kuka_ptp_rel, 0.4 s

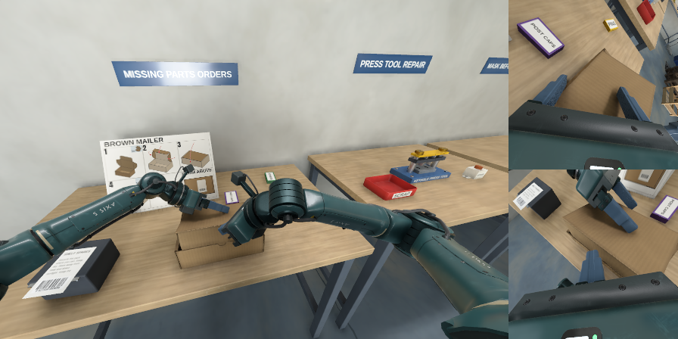R joints 61 39 -62 128 -125 70 31, 431 -20 148, 45 55 -71, 77 -64 -2, 0. L joints 73 27 -76 74 -68 52 -21, 572 -7 105, 11 -79 -60, -82 -41 39, 93. Torso joints 334. Base. Camera 117 -21 489, 85 -21 -48, -24 -97 0

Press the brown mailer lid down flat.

R: PTP_REL {A1 4.28, A2 -3.09, A3 0.62, A4 -8.66, A5 3.89, A6 4.63, A7 -1.64}
R: GRIP(0.5)
L: PTP_REL {A1 0.02, A2 0.06, A3 -0.01, A4 0.12, A5 -0.02, A6 -0.03, A7 0.06}
